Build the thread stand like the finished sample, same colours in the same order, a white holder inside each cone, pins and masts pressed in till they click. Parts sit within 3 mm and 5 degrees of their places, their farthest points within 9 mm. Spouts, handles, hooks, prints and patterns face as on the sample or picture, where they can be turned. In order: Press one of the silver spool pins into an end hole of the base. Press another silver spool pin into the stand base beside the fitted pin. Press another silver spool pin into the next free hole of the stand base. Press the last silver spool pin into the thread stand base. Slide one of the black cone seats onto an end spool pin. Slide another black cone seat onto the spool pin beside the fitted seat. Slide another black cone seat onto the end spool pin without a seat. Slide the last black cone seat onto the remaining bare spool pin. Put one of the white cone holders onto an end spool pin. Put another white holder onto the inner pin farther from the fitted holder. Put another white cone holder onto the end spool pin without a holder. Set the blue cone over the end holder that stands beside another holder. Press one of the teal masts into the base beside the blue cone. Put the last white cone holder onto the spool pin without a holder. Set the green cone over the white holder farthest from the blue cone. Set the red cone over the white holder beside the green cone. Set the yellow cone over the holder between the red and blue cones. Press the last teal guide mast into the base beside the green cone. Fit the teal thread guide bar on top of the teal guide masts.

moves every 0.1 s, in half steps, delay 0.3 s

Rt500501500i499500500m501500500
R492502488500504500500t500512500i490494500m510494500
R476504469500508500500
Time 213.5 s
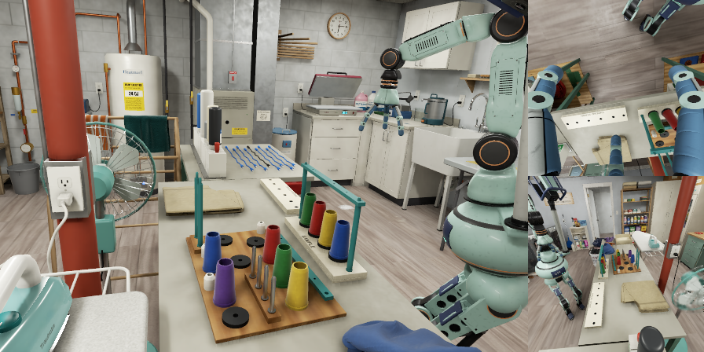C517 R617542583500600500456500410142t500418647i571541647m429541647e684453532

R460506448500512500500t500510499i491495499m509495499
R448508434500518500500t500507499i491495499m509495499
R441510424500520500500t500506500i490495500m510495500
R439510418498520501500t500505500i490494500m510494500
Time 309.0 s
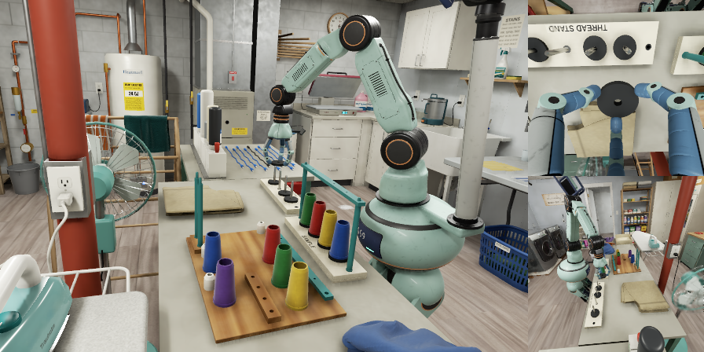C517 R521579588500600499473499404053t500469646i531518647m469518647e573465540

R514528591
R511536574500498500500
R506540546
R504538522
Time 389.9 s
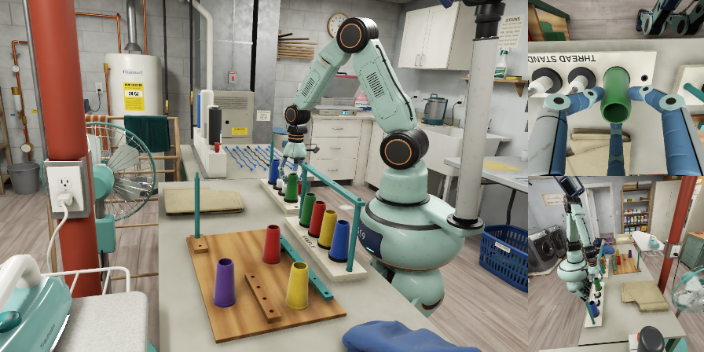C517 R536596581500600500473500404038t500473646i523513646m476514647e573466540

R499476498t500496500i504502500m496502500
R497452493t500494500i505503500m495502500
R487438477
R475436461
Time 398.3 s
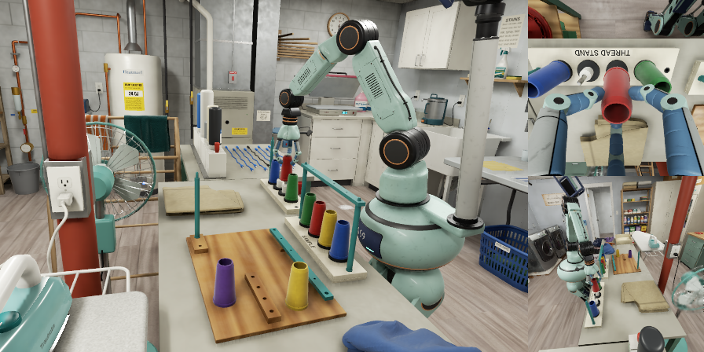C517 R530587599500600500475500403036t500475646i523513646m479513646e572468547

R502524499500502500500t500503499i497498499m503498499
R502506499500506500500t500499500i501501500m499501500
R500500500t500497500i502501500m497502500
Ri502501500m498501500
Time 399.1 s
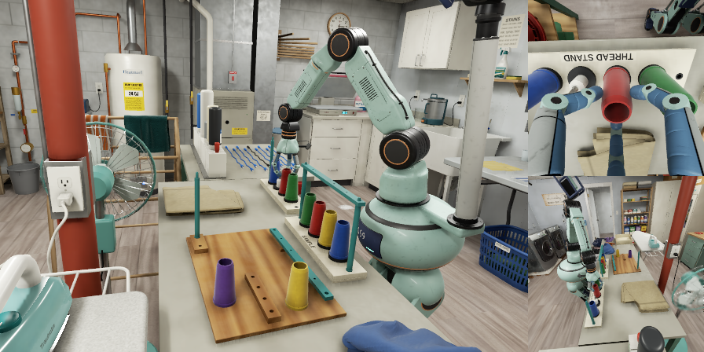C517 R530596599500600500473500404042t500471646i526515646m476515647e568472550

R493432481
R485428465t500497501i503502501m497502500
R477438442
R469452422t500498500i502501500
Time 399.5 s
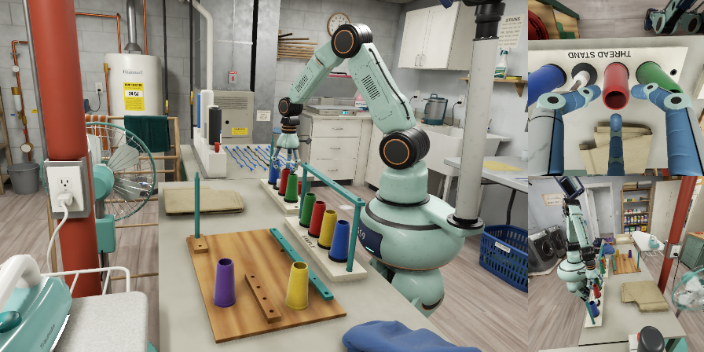C517 R529585596500600500473500404049t500468646i528516646m471516647e572467546

R467470407
R466484401
R466494397
R469502397498498501500
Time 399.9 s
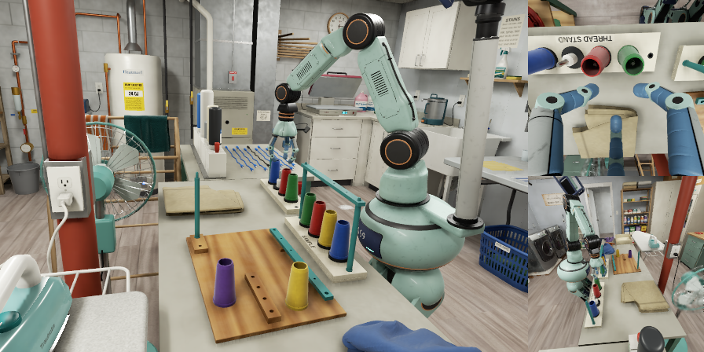C517 R524576581500600501473501404054t500465647i530517647m470518647e577462534

R472506394
R474504395
R477504396
R480506394
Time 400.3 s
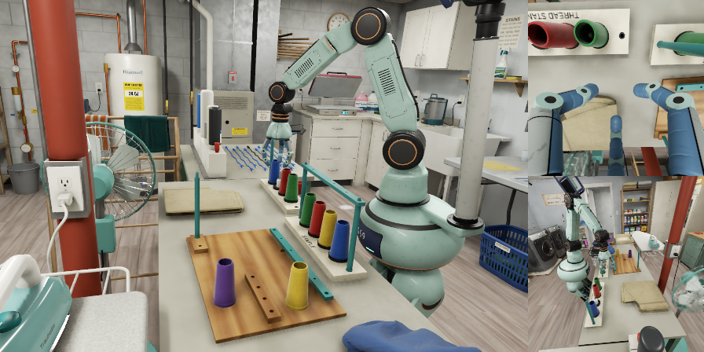C517 R517575558500600501474501404054t500465646i530517646m470518647e579460525

R483504395
R486504396
R488506395
R491506393
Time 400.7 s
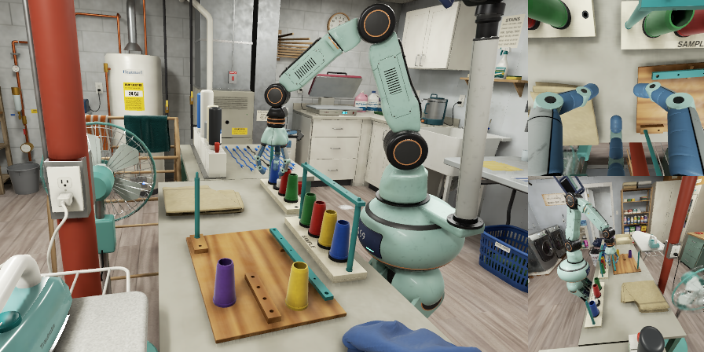C517 R512576531500600501474501404054t500465646i530517646m470518647e580459519

R494504390
R496504393497498499500
R500504394
R503504394
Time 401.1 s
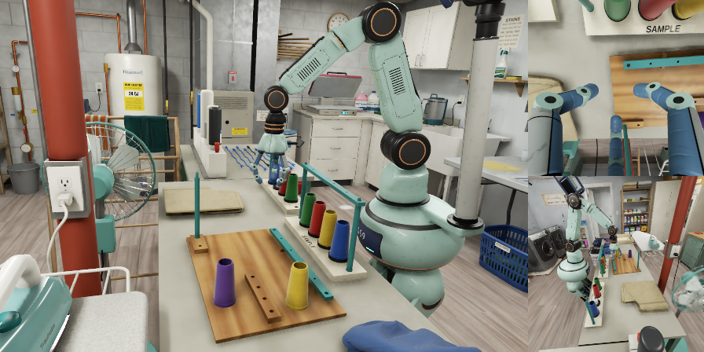C517 R511577510500600501474501404054t500465646i530517646m470518647e579460513

R505504394
R507506390500500500500
R511506393
R514506394
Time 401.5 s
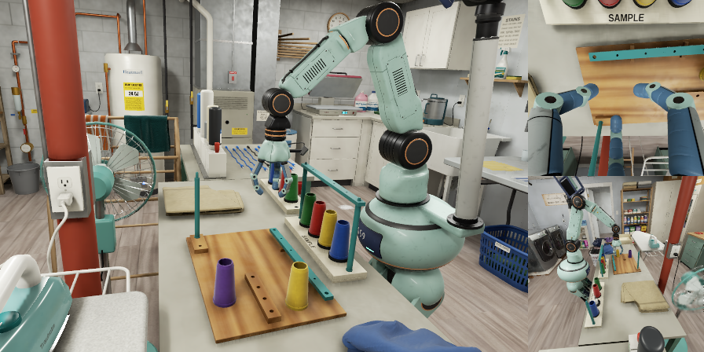C517 R512578486500600500474500403054t500465646i530517646m470518647e577461507

R517506392
R520506393498498501500
R522508397
R524512398
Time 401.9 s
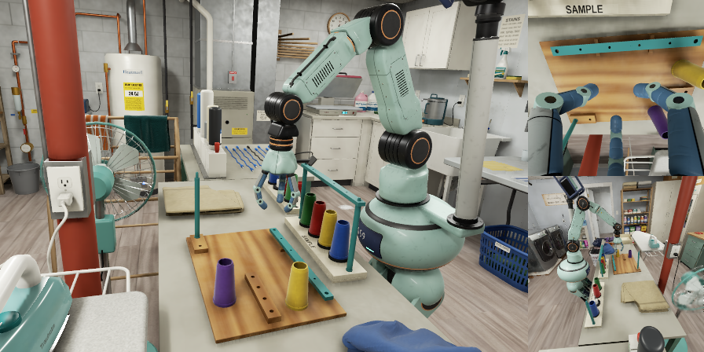C517 R515579462500600501474501403054t500465646i530517646m470518647e575464498

R527514399
R528518400
R526522415
R522526430
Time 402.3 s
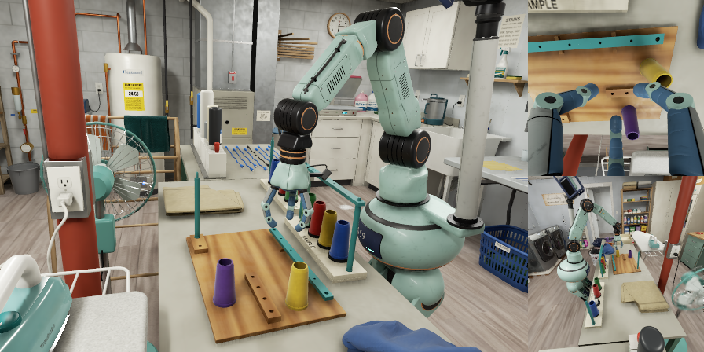C517 R522582436500600501475501403054t500465646i530517646m470518647e573469487

R513532458
R507536481
R502522495
R500506500
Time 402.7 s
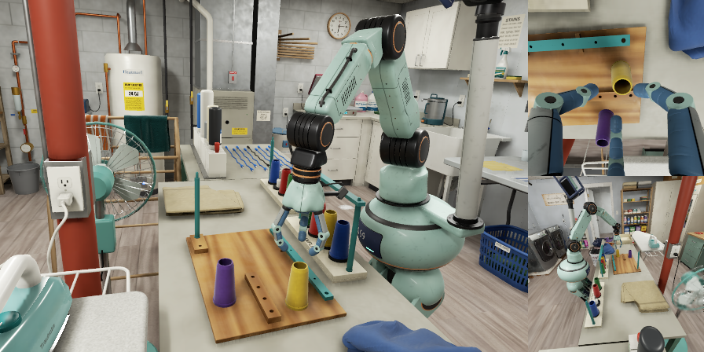C517 R526589423500600501475501403054t500465646i530517646m470518647e571474478

hold
hold
R500526500
R500552500t500505500i496498500m505497500
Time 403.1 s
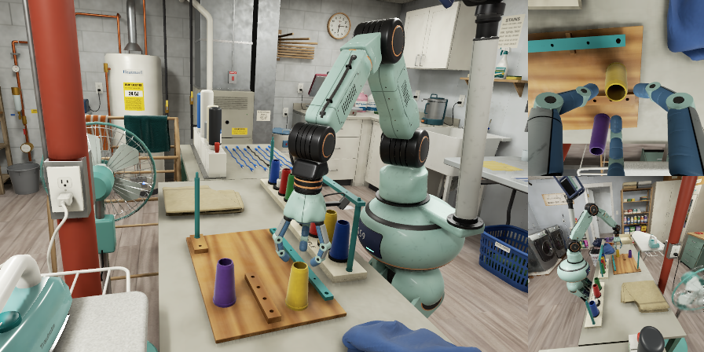C517 R526591423500600500475500403054t500465646i530517646m470518647e570475477

R500556500
R502546499t500505500i496498500m505497500
R502526499t500505500i496498500m505497500
Rt500504500i496498500m505497500
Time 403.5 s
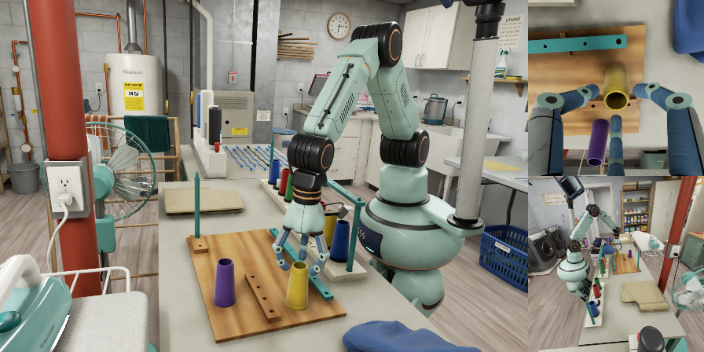C517 R526601423500600500475500403046t500469646i527516646m474515647e568479474

Rt500504500i496498500m505497500
Rt500499500i496498500m501499499
Rt500499500i499499500
Rt500505498i496497498m507496497
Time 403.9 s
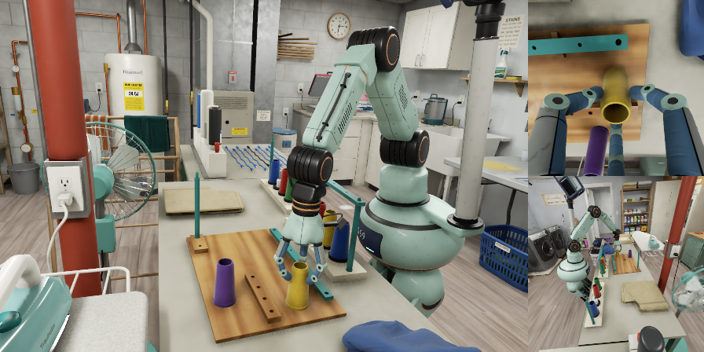C517 R527603423500600500475500403037t500473647i523514647m477513647e567480473

R498496501t500509497i491495496m512493496
R500478504t500509497m512493496
R500458513
R501448539i490495497
R501448566t500509497i489495496m511493495
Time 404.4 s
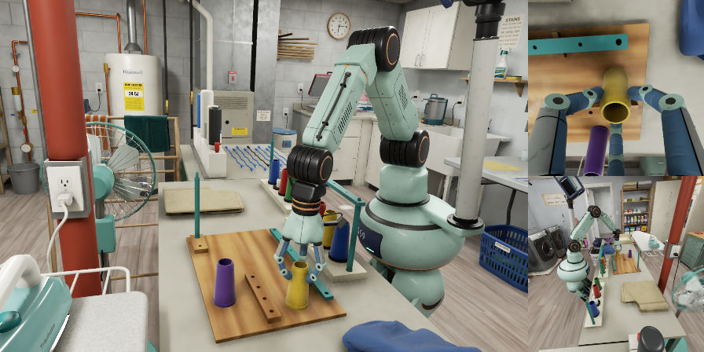C517 R526601423500600500475500403035t500474646i522512646m479513647e567479474

R501454586t500510497i488494495m513492494
R501460599t500511496i486493494m514491493
R502466601
R501470604
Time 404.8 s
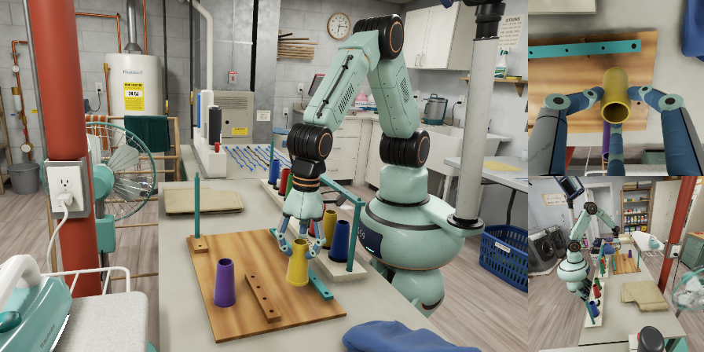C517 R526590436500600500475500403035t500474646i522513646m479513647e572470485

R501472604
R502474606
R502476606
R501478604
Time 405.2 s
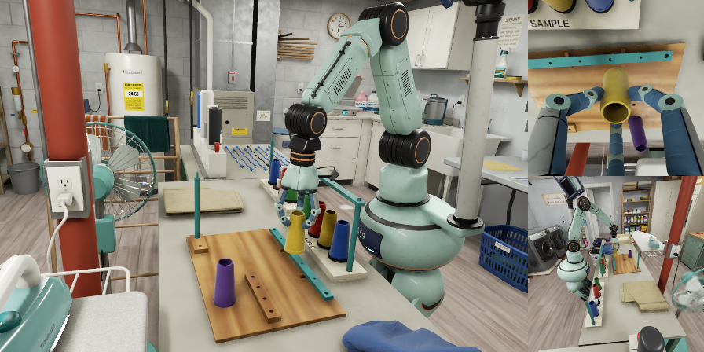C517 R526582462500600500475499403034t500474646i522512646m479513647e579462499

R500480606
R500480606
R501480608
R501480608502500499500
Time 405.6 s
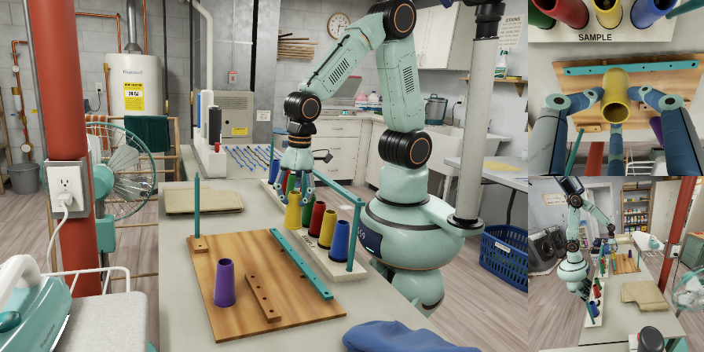C517 R526578483500600499475499403034t500474646i522512646m479513647e587457509

R500480606
R498480607
R500480606
R501480608
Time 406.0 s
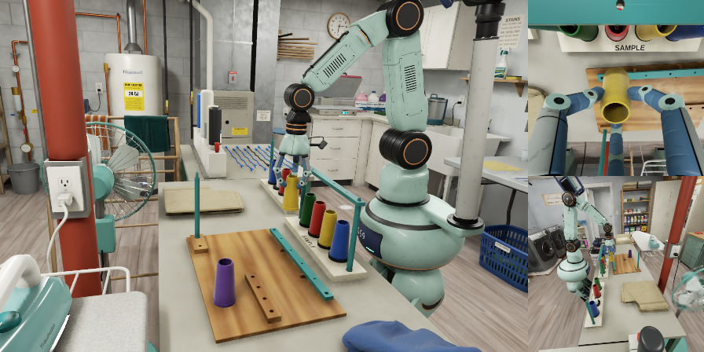C517 R526573507500600499475499403034t500474646i522512646m479513647e594455514

R500480606
R498480607
R498480607
R499480609
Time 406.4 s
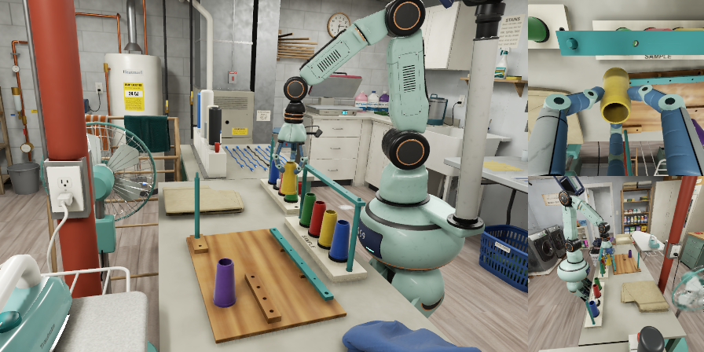C517 R526568533500600499475499403034t500474646i522512646m479513647e596455516

R498482607
R498482607
R497482610
R497484610
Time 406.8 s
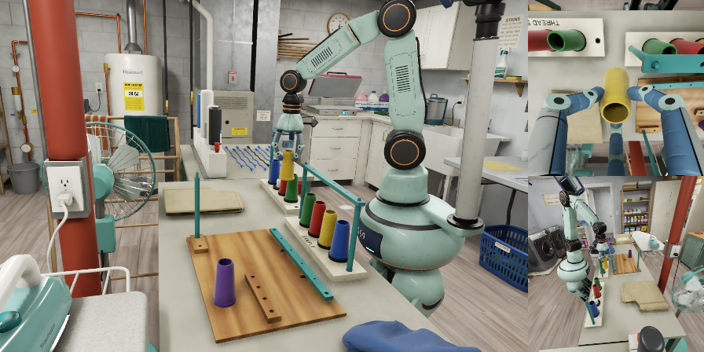C517 R526564554500600500475499403034t500474646i522512646m479513647e592456520

R499486609
R500490611
R500496611
R498500612500500500500
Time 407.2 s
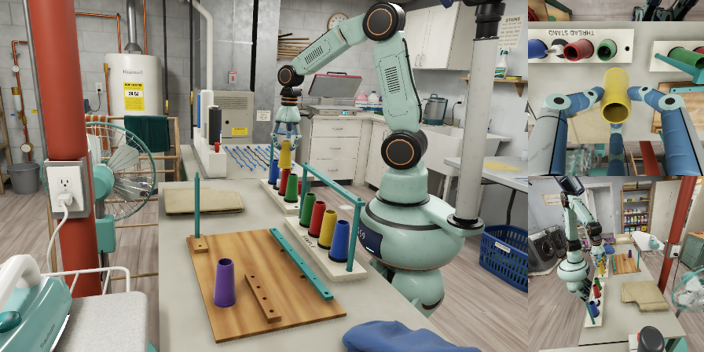C517 R526560581500600500475500403034t500474646i522512646m479513647e586458528

R498510607
R498522603
R500538584i486494494
R499550563
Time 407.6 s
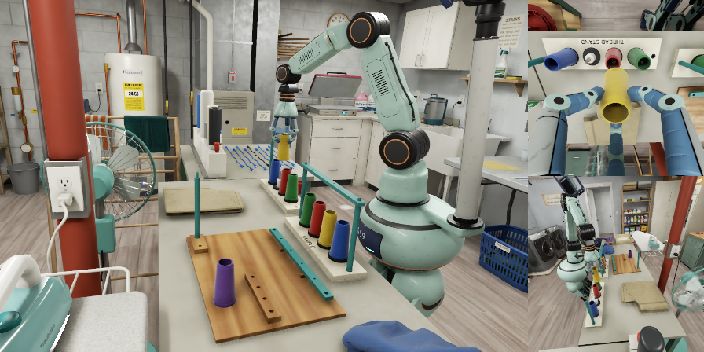C517 R526561605500600499475499403034t500474646i522512646m479513647e578463541

R498552534
R500546513
R502528504
hold
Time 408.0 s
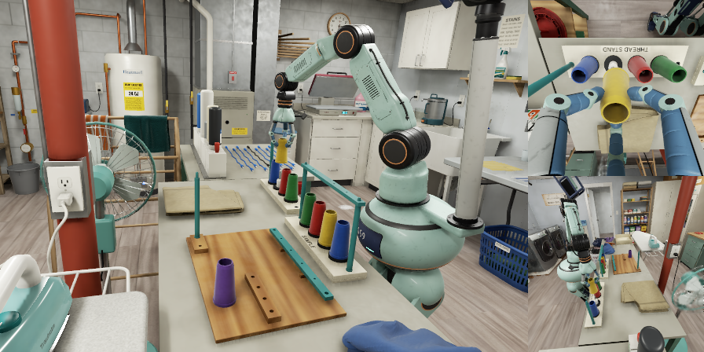C517 R526572616500600499475499403034t500474646i522513646m479512647e572470553

hold
hold
R497510499
R497522499
R500540500
